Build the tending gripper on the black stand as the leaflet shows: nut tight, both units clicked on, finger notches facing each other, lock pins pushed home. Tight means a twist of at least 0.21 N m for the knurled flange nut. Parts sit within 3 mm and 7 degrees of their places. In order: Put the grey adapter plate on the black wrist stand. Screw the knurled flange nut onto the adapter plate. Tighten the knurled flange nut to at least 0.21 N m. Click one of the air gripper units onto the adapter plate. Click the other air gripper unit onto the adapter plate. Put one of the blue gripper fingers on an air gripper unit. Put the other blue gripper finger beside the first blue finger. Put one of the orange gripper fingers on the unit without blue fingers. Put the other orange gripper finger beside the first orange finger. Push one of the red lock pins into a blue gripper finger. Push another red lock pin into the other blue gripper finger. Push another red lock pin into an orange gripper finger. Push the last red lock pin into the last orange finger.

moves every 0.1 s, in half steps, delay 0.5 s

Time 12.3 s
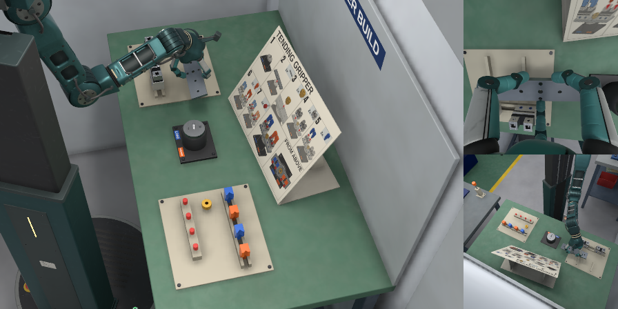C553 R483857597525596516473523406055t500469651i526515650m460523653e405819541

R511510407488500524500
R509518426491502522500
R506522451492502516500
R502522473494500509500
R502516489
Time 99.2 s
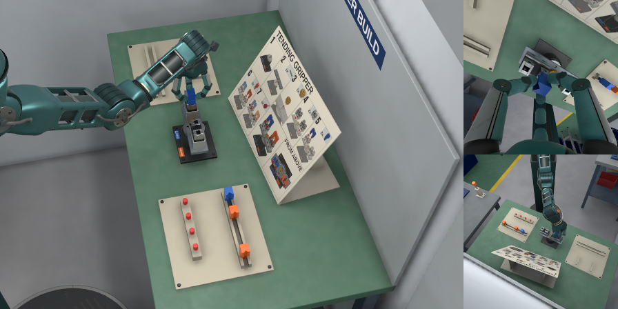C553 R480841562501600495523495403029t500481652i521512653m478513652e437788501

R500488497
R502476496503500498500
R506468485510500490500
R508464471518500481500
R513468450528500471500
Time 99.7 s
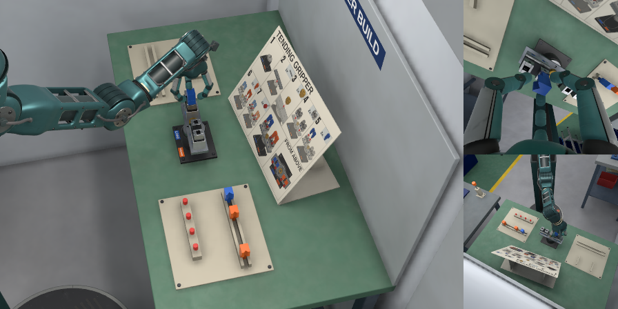C553 R480841562501600495523495403037t500474652i523513653m476514652e437788501

R517476432535500464500
R522488419537500460500
R527502410534500459500
R530520403527500462500
R531538402516502471500
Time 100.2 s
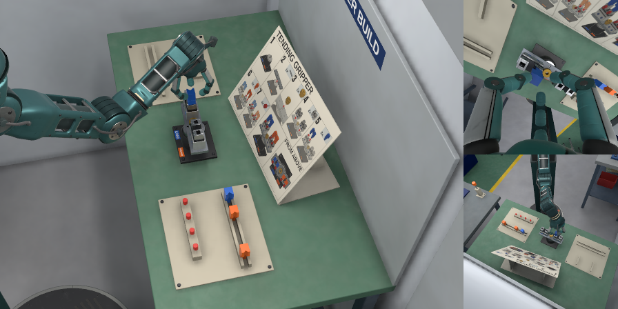C553 R482833556515598509524506403037t500473652i523513653m476514652e431799492

R532550406503502480500
R532558409493504488500
R532562409486506495500
R532560409483506500500
R531552414485504504500
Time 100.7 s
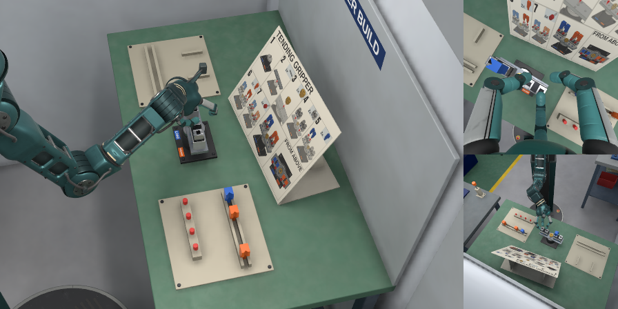C553 R491836529548581534529523407037t500473652i523513653m476514652e414815467

R528542424488504504500
R523530438490504503500
R516520458492502503500
R509510478
R502504493
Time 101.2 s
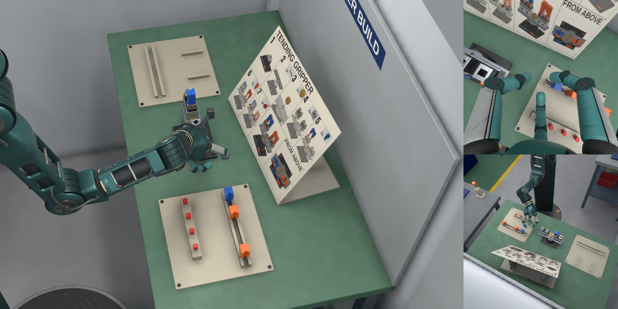C553 R499850507551583524526512404037t500473652i523513653m476514652e411817460

R499500498497500500500
hold
hold
R504506502496500511500
R511512504491500524500
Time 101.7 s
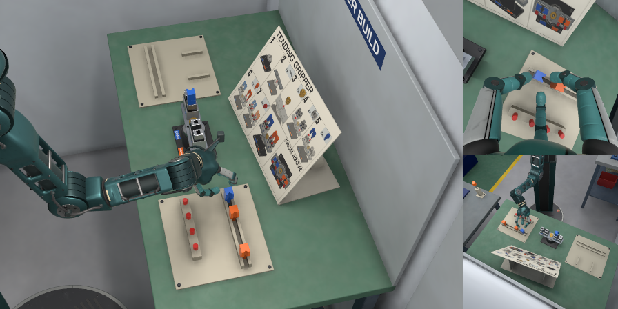C553 R502855496550585519525507403037t500473652i523513653m476514652e413816458

R522518509486502541500
R526526511480502553500
R523528510480500550500
R518528507486500541500
R508530504490500530500
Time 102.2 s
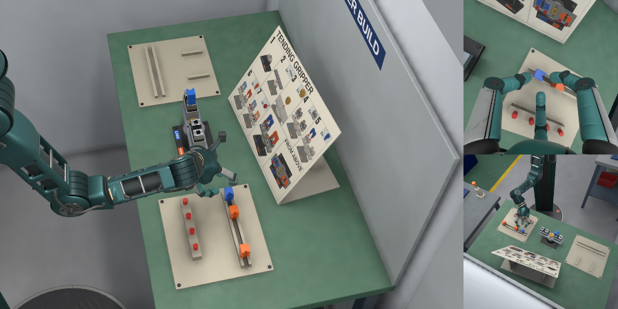C553 R503857496542589516524505403037t500473652i523513653m476514652e418815459

R501532502495500516500
R500530500
R500522500
R500512500500500500500
hold
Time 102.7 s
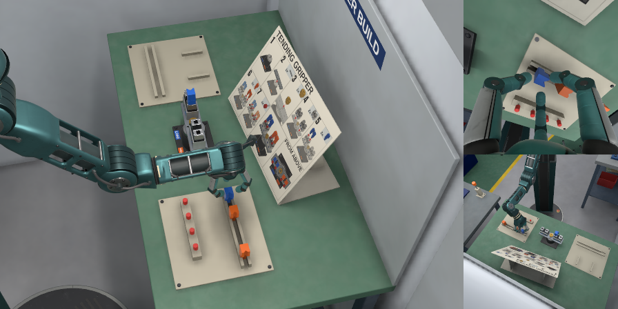C553 R507865498503600501522500402037t500473652i523513653m476514652e445798467

hold
hold
Ri499500500
Rt500504500i495497500m504498500
hold
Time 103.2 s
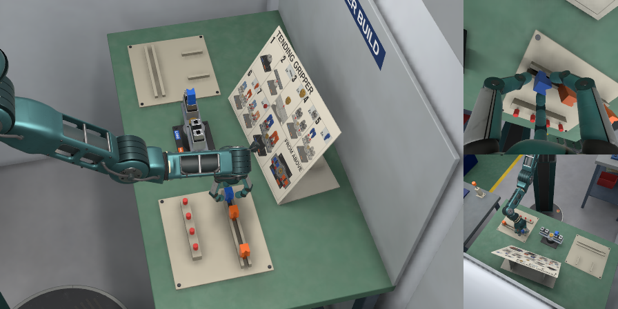C553 R507870498500600500522500403037t500473652i523513653m476514652e449794467

Rt500504500i495497500m504498500
Rt500504500i495497500m504498500
Rt500504500i495497500m504498500
Rt500504500i499499499m501500500
Rt500504500i500500499
Rt500504500
Rt500504500
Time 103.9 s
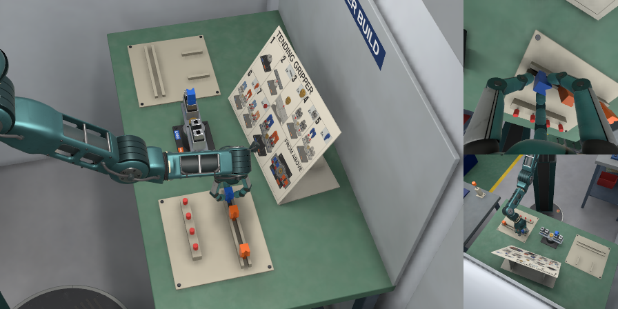C553 R507870498500600500522500402026t500479652i518510653m480511652e449794467

Rt500502499i496497498m504497498
Rt500505497i489494495m511494495
Rt500509495i484491492m516491492
R500498500t500509495i484491492m516491492
R500492500i485492492
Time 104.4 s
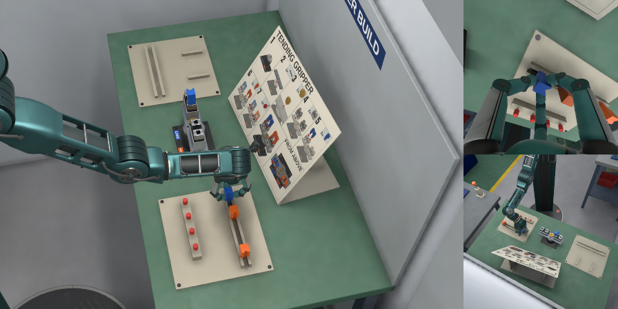C553 R507870498500600500522500402022t500484652i518510653m480511653e449794467

R500482500i485492492m515492492
R500470500i485492492m515492492
R497458510502500496500i485492492m515492492
R492446523504500489500i485492492
R484442545510502483500
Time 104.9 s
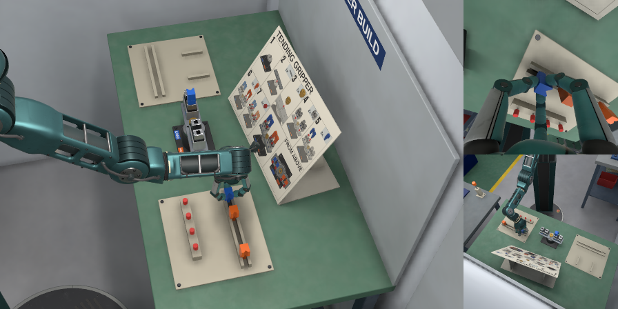C553 R507870498500600500522500402018t500487651i516509652m482510652e449794467

R479444568515502476500
R476448585516500475500
R476450598518500474500
R477452602517500480500t500507497i485492492m516492493
R479454606516500485500i484492492m516493493
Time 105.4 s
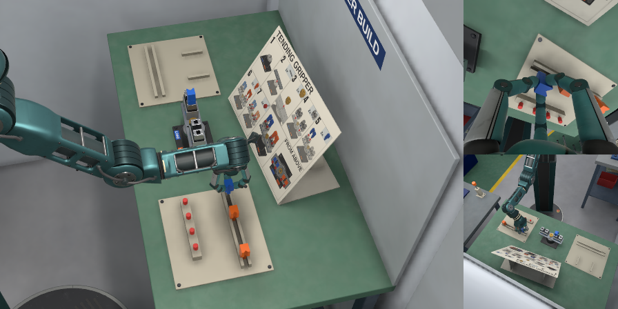C553 R506859502506600503522501402018t500487651i516509652m482510652e441801468

R480456607516500491500i484493492m516493493
R480458607513498498500i484493492m516493492
R475460606508498504500i484493492m516493492
R471460604503500508500i484493492m516493492
R460466597495500516500i484493492m516493492
